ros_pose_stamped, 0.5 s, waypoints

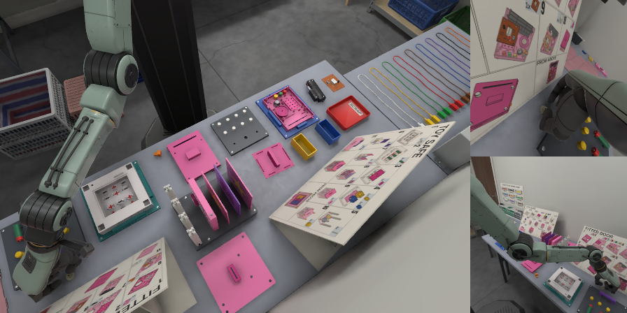R 690 -318 16, 0 0 -100, 66 -75 0, 7, tips 23 38 129, 24 75 131, 8 52 90, -13 48 80. Base. Camera 803 97 770, -44 10 -89, 19 98 1
pose: {position: {x: 0.6904, y: -0.3181, z: 0.0155}, orientation: {x: -0.936, y: -0.352, z: 0.002, w: 0.000}}
gripper: {position: 0.0068}
thumb: {thumb_x: 0.0225, thumb_y: 0.0377, thumb_z: 0.1286}
index: {index_x: 0.0239, index_y: 0.0749, index_z: 0.1306}
middle: {middle_x: 0.0080, middle_y: 0.0522, middle_z: 0.0895}
ring: {ring_x: -0.0132, ring_y: 0.0481, ring_z: 0.0800}
base: {forward: 0.0000, left: 0.0000, turn_left: 0.000}

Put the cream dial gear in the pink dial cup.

pose: {position: {x: 0.6898, y: -0.3180, z: 0.0037}, orientation: {x: -0.933, y: -0.359, z: 0.000, w: 0.001}}
gripper: {position: 0.0065}
thumb: {thumb_x: 0.0224, thumb_y: 0.0364, thumb_z: 0.1286}
index: {index_x: 0.0237, index_y: 0.0744, index_z: 0.1306}
middle: {middle_x: 0.0080, middle_y: 0.0523, middle_z: 0.0890}
ring: {ring_x: -0.0132, ring_y: 0.0481, ring_z: 0.0792}
base: {forward: 0.0004, left: 0.0000, turn_left: -0.001}
